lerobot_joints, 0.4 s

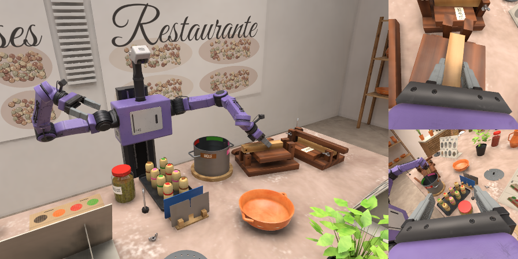R joints 147 95 81 108 107 91 -43, 418 -340 431, 56 72 -40, 75 -65 -11, 94. L joints 112 54 62 79 26 105 65, 619 512 140, 21 67 -71, 95 -30 0, 40. Torso joints 633. Base. Camera 1561 -490 752, -81 46 -37, 51 86 -3
{"right_j1.pos": 146.7, "right_j2.pos": 95.0, "right_j3.pos": 81.0, "right_j4.pos": 107.9, "right_j5.pos": 107.2, "right_j6.pos": 90.8, "right_j7.pos": -42.6, "right_grip.pos": 100, "left_j1.pos": 111.8, "left_j2.pos": 54.0, "left_j3.pos": 61.7, "left_j4.pos": 79.5, "left_j5.pos": 26.1, "left_j6.pos": 105.5, "left_j7.pos": 64.9, "left_grip.pos": 42, "t1.pos": 632.8, "forward.pos": 0.0, "left.pos": 0.0, "turn_left.pos": 0.0}

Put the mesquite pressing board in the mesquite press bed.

{"right_j1.pos": 146.8, "right_j2.pos": 95.3, "right_j3.pos": 81.1, "right_j4.pos": 108.0, "right_j5.pos": 107.1, "right_j6.pos": 91.0, "right_j7.pos": -42.8, "right_grip.pos": 100, "left_j1.pos": 111.8, "left_j2.pos": 54.4, "left_j3.pos": 61.5, "left_j4.pos": 79.9, "left_j5.pos": 25.7, "left_j6.pos": 105.3, "left_j7.pos": 65.1, "left_grip.pos": 1, "t1.pos": 633.1, "forward.pos": 0.0, "left.pos": 0.0, "turn_left.pos": 0.0}
